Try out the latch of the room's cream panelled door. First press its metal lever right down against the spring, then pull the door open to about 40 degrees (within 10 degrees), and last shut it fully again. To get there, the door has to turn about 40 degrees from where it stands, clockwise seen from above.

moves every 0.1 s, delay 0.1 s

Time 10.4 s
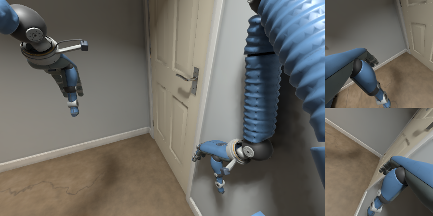C530 R551656359500600500460500592154t526483696i537667699m507668700r478668694e558484341 L406572383500600500540500408154t526517696i537333699m507332700r478332694e393463252 E477529

L535497511515502495500t500489501i500512501m500512500r500512500
L542496514519503494500t500487500i500512500m500512500r500512500e552484501
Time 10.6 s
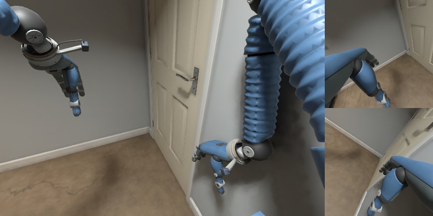C530 R551656359500600500460500592154t526483696i537667699m507668700r478668694e558484341 L409573384502600504540503408147t527512698i537340700m507338700r478338694e394462251 E477529

L539497511516503494500t500489500i500511500m500512500r500512500e559485502
L529498507512502495500t500488500i500511500m500512500r500512500e556490504
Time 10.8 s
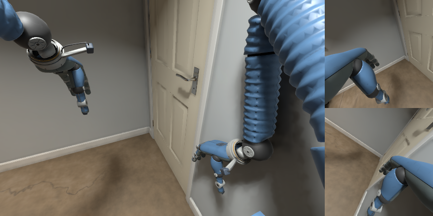C530 R552656359500600500460500592154t526483696i537667699m507668700r478668694e558484341 L417572388506598517538513408127t527501698i537350700m507348699r478348694e407458250 E477529

L519498505508501496500t500487500i500511500m500512500r500512500e547495506
L514499504507500497500t500488500i500511500m500512500r500512500e536499507
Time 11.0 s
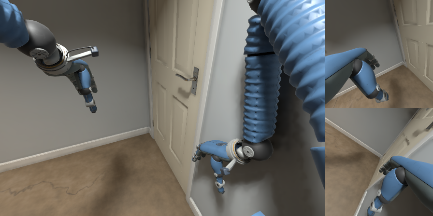C530 R551656359500600500460500592154t526483696i537667699m507668700r478668694e558484341 L421571390509597522537517409116t527496698i537355700m507354699r478354694e411456250 E477529

L513499503506500498500t500489500i500511500m500512500r500512500e526501508
L515501502506501498500t500490500i500511500m500512500r500512500e503504508
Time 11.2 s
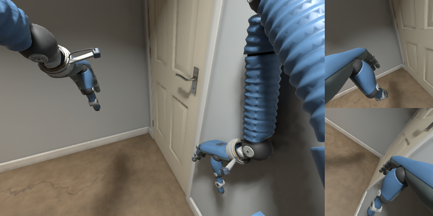C530 R551656359500600500460500592154t526483696i537667699m507668700r478668694e557484341 L424571391511596526537520409100t527488698i537363700m507362700r478362694e418455250 E477529

L516500503506501497500t500491500i500510500m500510500r500505500
L522501506509501496500t500493500i500505500m500505500r500505500
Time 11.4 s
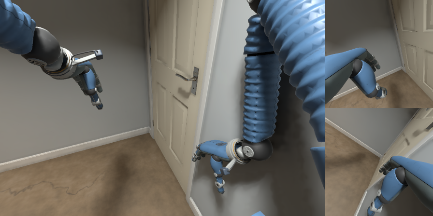C530 R551656359500600500460500592154t526483696i537667699m507668700r478668694e557484341 L426571392511595529537523410086t527482698i537370700m507370700r478369694e421455250 E477529

L528499509512502495500t500498500i500503500m500503500r500504500
L535499512515503494500t500498500
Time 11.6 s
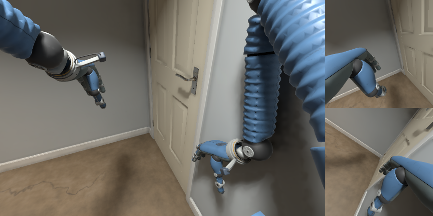C530 R551656359500600500460500592154t526483696i537667699m507668700r478668694e557484341 L429571393513594533537526411076t527477698i537375700m507375700r478372694e413457251 E477529

L543497516518503492500t500496500i500505500m500503500
L550497518520504491500t500498500i500501500m500501500
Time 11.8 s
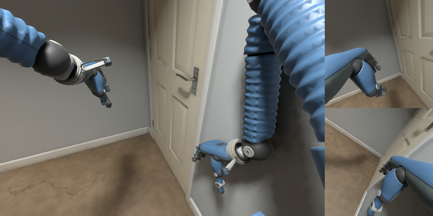C530 R551656359500600500460500592154t526483696i537667699m507668700r478668694e558484341 L435571395515590540537532413075t527476698i537375700m507376700r478375694e402461254 E477529

L555497521522504490500
L557498522523504490500m500499500
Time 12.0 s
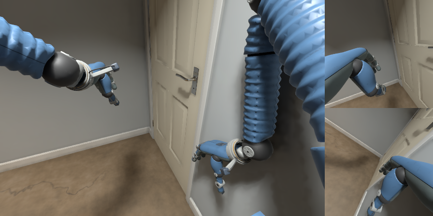C530 R551656359500600500460500592154t526483696i537667699m507668700r478668694e558484341 L443571399519585549537540416070t527473698i537378700m507377700r478375694e394468259 E477529

L559499522523505489500
L560500522523505489500e496565555
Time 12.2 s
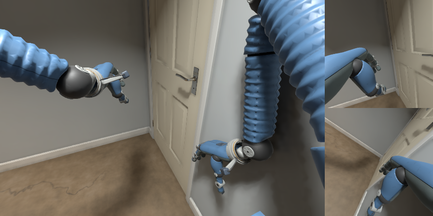C530 R551656359500600500460500592154t526483696i537667699m507668700r478668694e558484341 L455570405525575562538551423071t527474698i537377700m507377700r478375694e389480270 E477529

L561501522523505489500e507567555
L561501523523504490500e519568555
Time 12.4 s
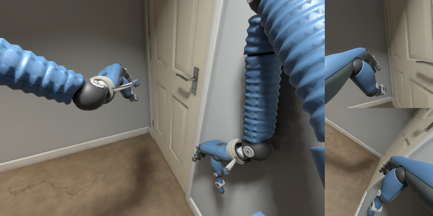C530 R551656359500600500460500592154t526483696i537667699m507668700r478668694e558484341 L463569408529567568539557427072t527474698i537376700m507376700r478375694e389485275 E477529

L563502523523504490500
L563502524523504490500
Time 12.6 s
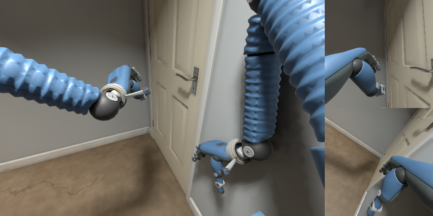C530 R551656359500600500460500592154t526483696i537667699m507668700r478668694e558484341 L473569412534556575540563434072t527474698i537376700m507376700r478375694e392495283 E477529

L563503524523504491500
L562504525522504491500
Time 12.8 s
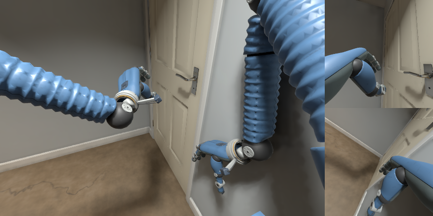C530 R551656359500600500460500592154t526483696i537667699m507668700r478668694e557484341 L486568418539541582543571444072t527474698i537376700m507376700r478375694e401510294 E477529

L559503523521503492500
L554503521519503492500
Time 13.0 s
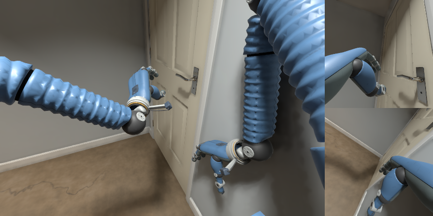C530 R551656359500600500460500592154t526483696i537667699m507668700r478668694e557484341 L494568422542532585545574450072t527474698i537376700m507376700r478375694e405515298 E477529

L546502517516502494500e549559520
L537501513513502495500e538554514
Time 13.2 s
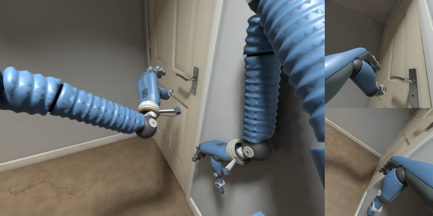C530 R551656359500600500460500592154t526483696i537667699m507668700r478668694e557484340 L505568427545518587548578459072t527474698i537376700m507376700r478375694e418529304 E477529

L524500507508501497500e523539508
hold
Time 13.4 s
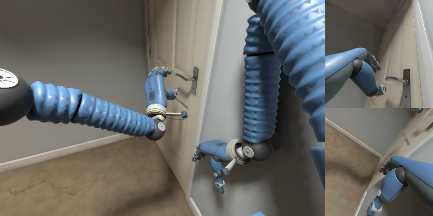C530 R551656359500600500460500592154t526483696i537667699m507668700r478668694e557484340 L510568429546512588549579464072t527474698i537376700m507376700r478375694e421533305 E477529

hold
L500500499
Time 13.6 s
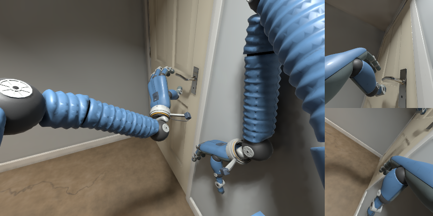C530 R551656359500600500460500592154t526483696i537667699m507668700r478668694e557484340 L513567429547508588551579466072t527474698i537376700m507376700r478375694e423537305 E477529

hold
hold
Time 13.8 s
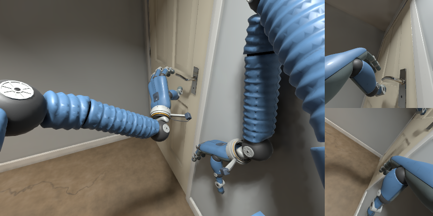C530 R551656359500600500460500592154t526483696i537667699m507668700r478668694e557484340 L513568430547508588550579466072t527474698i537376700m507376700r478375694e423538306 E477529

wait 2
R500498499 L499497498
L499496497
hold
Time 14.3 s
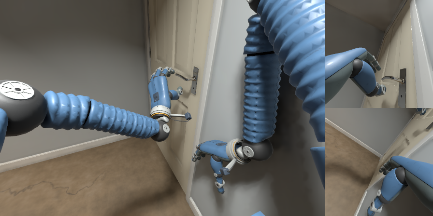C530 R551656359500600500460500592154t526483696i537667699m507668700r478668694e557484340 L513568430547508588550579466072t527474698i537376700m507376700r478375694e423538306 E477529

hold
hold
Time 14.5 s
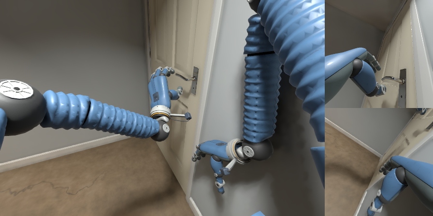C530 R551656359500600500460500592154t526483696i537667699m507668700r478668694e557484340 L513567429547508588550579466072t527474698i537376700m507376700r478375694e423537306 E477529

hold
L501498508t500495500i500506500m500505500r500505500e502516502
L502498518e504525503
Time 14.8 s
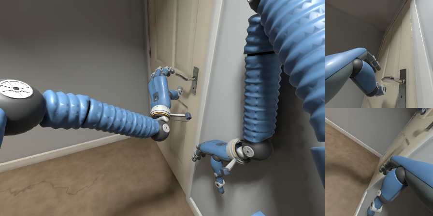C530 R551656359500600500460500592154t526483696i537667699m507668700r478668694e557484340 L513567429547508588550579466072t527474698i537376700m507376700r478375694e423537306 E477529

L504497528i500506500m500505500r500505500e512530504
L507495531501500500500t499496500i500506500m500505500r500505500e517531503
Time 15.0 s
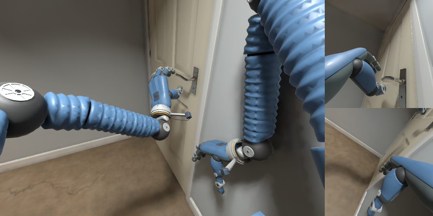C530 R551656359500600500460500592154t526483696i537667699m507668700r478668694e557484341 L514567432547508588550579466064t527471698i537381700m507380700r478379694e423540306 E477529

L510493528t499496500i500506500m500505500r500505500e518532502
L511491524t500496500i500506500m500505500r500505500e522527502
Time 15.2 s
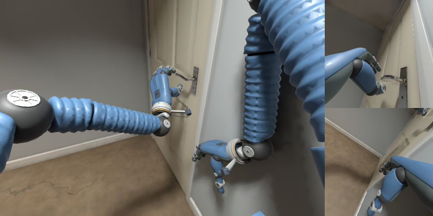C530 R551656359500600500460500592154t526483696i537667699m507668700r478668694e557483340 L515567437547508588550580466060t527469698i537384700m507383700r478382694e425544306 E477529

L510492517t500495500i500506500m500505500r500505500e520522501
L509493511t500495500i500506500m500505500r500505500e519515500
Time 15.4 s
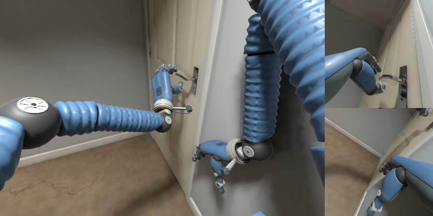C530 R551656359500600500460500592154t526483696i537667699m507668700r478668694e557483340 L517566443547508588550580466052t526466698i537389700m507387700r478386694e429549307 E477529

L505495505t500495500i500506500m500505500r500505500e515510500
Lt500495500i500506500m500505500r500505500
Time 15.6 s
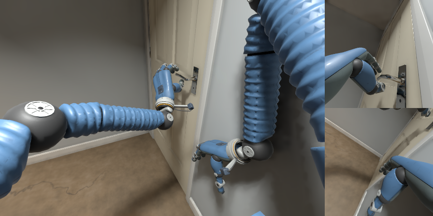C530 R551656359500600500460500592154t526483696i537667699m507668700r478668694e557483340 L519565445547508588550580466047t527463698i537392700m507389700r478388694e430550307 E477529

Lt500495500i500506500m500505500r500505500
Lt500495500i500506500m500505500r500505500
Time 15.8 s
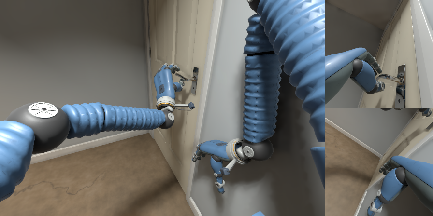C530 R551656359500600500460500592154t526483696i537667699m507668700r478668694e557484340 L519565446547508588550580466041t527460698i537396700m507392700r478392694e431550307 E477529

Lt500495500i500506500m500505500r500505500
Lt500495500i500506500m500505500r500505500
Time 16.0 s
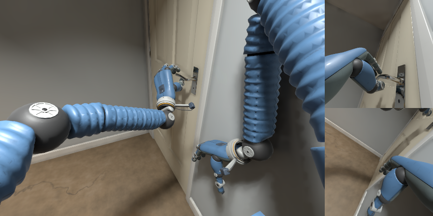C530 R551656359500600500460500592154t526483696i537667699m507668700r478668694e557484340 L519565446547508588550580466034t527457698i537400700m507396700r478395694e431550307 E477529

Lt500494500i500506500m500505500r500505500
Lt500494500i500506500m500505500r500505500
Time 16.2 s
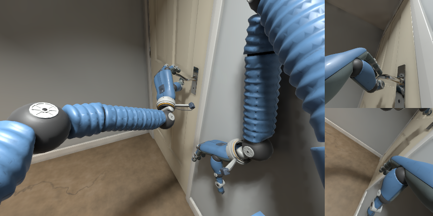C530 R551656359500600500460500592154t526483696i537667699m507668700r478668694e557484340 L519565446547508588550580466028t527454698i537403700m507399700r478398694e431550307 E477529

Lt500494500i500507500m500505500r500505500
Lt499494500i500507500m500505500r500505500
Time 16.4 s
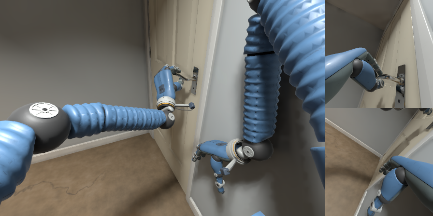C530 R551656359500600500460500592154t526483696i537667699m507668700r478668694e557484340 L519565446547508588550580466020t527451698i537407700m507402700r478401694e431550307 E477529

Lt499494500i500507500m500505500r500505500
L500498498t500494498i500505498m500502499r500508500
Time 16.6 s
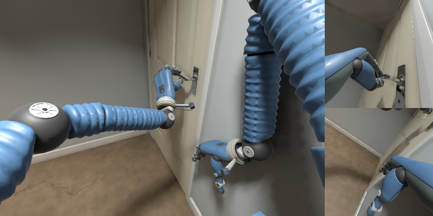C530 R551656359500600500460500592154t526483696i537667699m507668700r478668694e557484340 L519565446547508588550580466014t527448699i537411701m507404700r478404694e431550307 E477529

Lt502481494i500511495m500505497r500508500
Lt504469488i499517492m500508495
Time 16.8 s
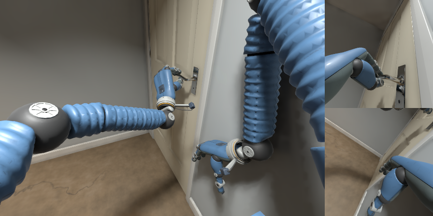C530 R551656359500600500460500592154t526483696i537667699m507668700r478668694e557484340 L519565446547508588550580467013t526447699i537412701m507405700r478408694e431550307 E477529

Lt504467487i499519492m500510495
Lt504467488m501512496r500501500
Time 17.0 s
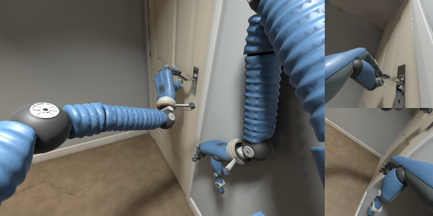C530 R551656359500600500460500592154t526483696i537667699m507668700r478668694e557484340 L519565446547507588550580467011t526445698i537413700m507404699r478413694e431551307 E477529

Lt505468488
Lm501513495
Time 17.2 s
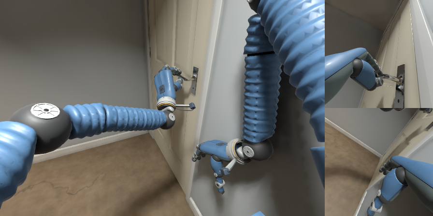C530 R551656359500600500460500592154t526483696i537667699m507668700r478668694e557484340 L519565446546507589550580467010t526444697i537413700m507404699r478414694e432551307 E477529

hold
hold
hold
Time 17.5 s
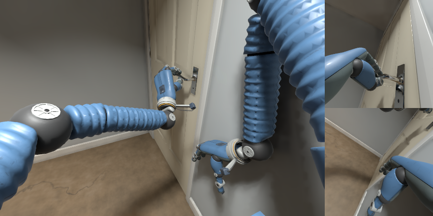C530 R551656359500600500460500592154t526483696i537667699m507668700r478668694e557484340 L519565446546507589550580468010t526444697i537414700m507404700r478414694e432551307 E477529

hold
L500497498
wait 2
L500502498494501497500
L501508498489501495500
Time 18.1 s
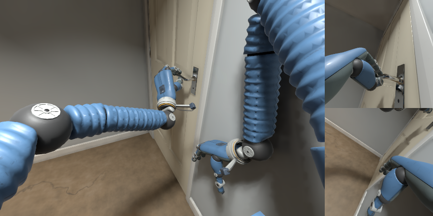C530 R551656359500600500460500592154t526483696i537667699m507668700r478668694e557484340 L519565445546507589550580468010t526444697i537414700m507404700r478414694e432551307 E477529

L502514497484502493500
L503518495481502492500
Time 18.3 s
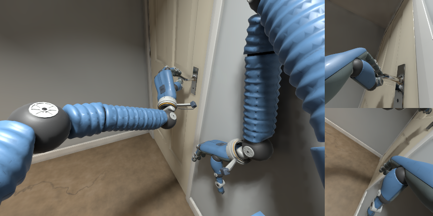C530 R551656359500600500460500592154t526483696i537667699m507668700r478668694e557484340 L519566446545511588553576463009t526444697i537413700m507404700r478414694e431550307 E477529

L504520493480502492500t506469489i498519492
L506521491480502492500
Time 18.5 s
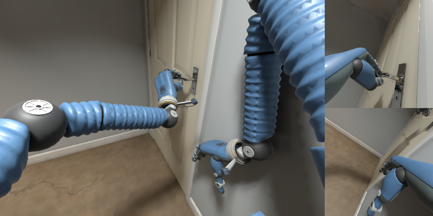C530 R551656359500600500460500592154t526483696i537667699m507668700r478668694e557484340 L520570445546518587557569455009t526443697i538413700m507404700r478414694e429549307 E477529

L507519489481502492500
L507517488482502492500t505472489i499523491
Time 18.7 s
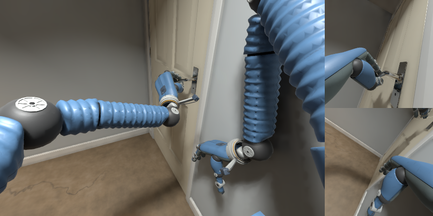C530 R551656359500600500460500592154t526483696i537667699m507668700r478668694e557484341 L521574444547525584560561448008t527441697i536411700m507404699r478414694e428547307 E477529

L507515487484502493500
L507512487487502495500
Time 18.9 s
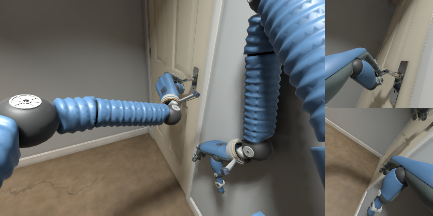C530 R551656359500600500460500592154t526483696i537667699m507668700r478668694e557484340 L522577442549532581563551441007t528440696i536410701m507405699r478414694e425545306 E477529

L506508489491502497500
L505505492t503475491i499526490m501513495
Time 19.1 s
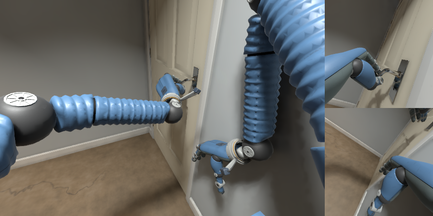C530 R551656359500600500460500592154t526483696i537667699m507668700r478668694e557484340 L522578441550536579564546439007t528439696i536409701m507404700r478414694e425544306 E477529

Lt502473490i499524491m501511496
hold
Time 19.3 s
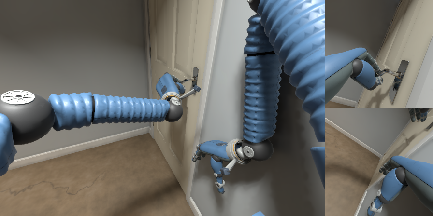C530 R551656359500600500460500592154t526483696i537667699m507668700r478668694e557484340 L522578441550536579564546438008t527439696i536408701m507403700r478414694e425544306 E477529

hold
hold
L500505492
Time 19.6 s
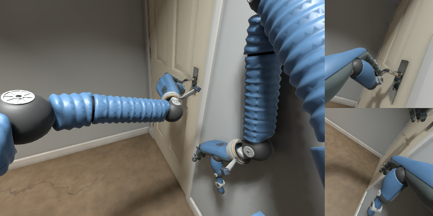C530 R551656359500600500460500592154t526483696i537667699m507668700r478668694e557484340 L522578441550536579564546438007t527438696i536408701m507402700r478414694e425544306 E477529

L494505490
L483504488498504500500e476502499
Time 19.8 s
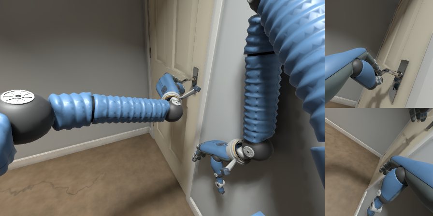C530 R551656359500600500460500592154t526483696i537667699m507668700r478668694e557484340 L522578441550537579564546438007t527438696i536408702m507402700r478414694e424544306 E477529

L472504485498505501500e462498496
L460503484498506501500e450496493
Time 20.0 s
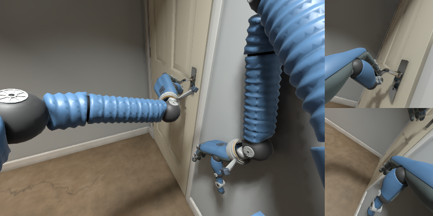C530 R551656359500600500460500592154t526483696i537667699m507668700r478668694e557484340 L519578439550537578563546438007t527438696i536407702m507402700r478414694e421543306 E477529

L450502483498507502500e441492489
L441501483497508502500e435490485
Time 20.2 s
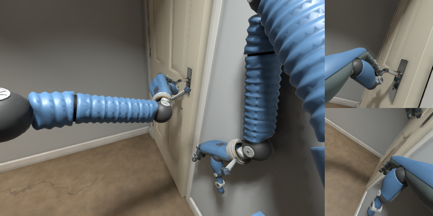C530 R551656359500600500460500592154t526483696i537667699m507668700r478668694e557484340 L510578437552538576561546435007t527438696i536408702m507403700r478414694e409541304 E477529

L434501484497509503500e431488480
L430501486498509504500e431490476
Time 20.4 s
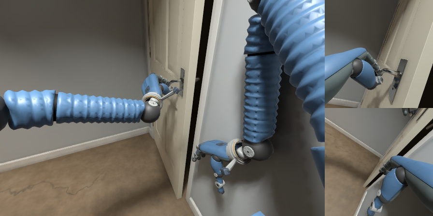C530 R551656359500600500460500592154t526483696i537667699m507668700r478668694e557484340 L503578435554539574558547433007t527438696i536408701m507403700r478414694e404540303 E477529

L428501488498508504500e434492473
L427501490498508504500
